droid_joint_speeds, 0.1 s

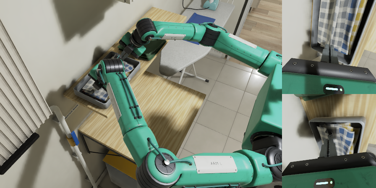R joints 97 6 -70 65 -116 86 -37, 778 41 388, 54 14 -83, -84 0 -54, 3. L joints 116 40 -103 81 94 -67 -51, 770 248 388, 53 -13 -84, -84 1 -54, 3. Torso joints 675. Base. Camera 285 716 1110, 32 -55 -77, -87 -50 -1

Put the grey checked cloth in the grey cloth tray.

[-0.05, 0.06, 0.00, 0.17, 0.04, 0.06, 0.11, 1.00, 0.00, 0.05, -0.01, 0.14, -0.02, -0.07, 0.07, 0.95, 0.000, 0.000, 0.000, 0.00]
